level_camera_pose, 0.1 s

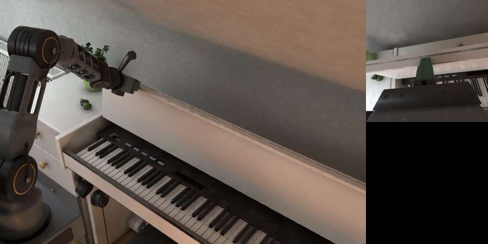R -174 742 1302, 53 57 63, 77 0 -64, 0. Camera 1761, 0 57 82, 100 0 0
R456686576553557563577500436000

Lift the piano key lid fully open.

R458686577553557563577500436001
